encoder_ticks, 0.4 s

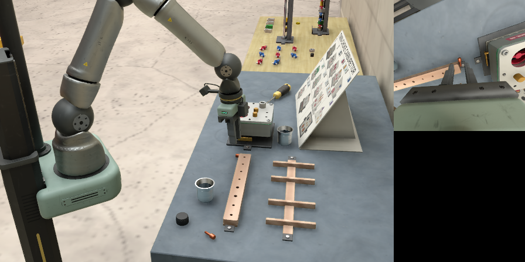R joints -12 25 -38 115 19 42 15, 475 -170 70, 6 -7 -100, 79 62 1, 25. Torso joints 478. Base. Camera -150 -1234 746, 37 80 -47, 90 -44 -4
1917,2327,1614,3355,2266,2525,2213,25,478,0,0,2048

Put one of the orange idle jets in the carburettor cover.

1948,2355,1653,3374,2285,2469,2143,25,478,0,0,2048
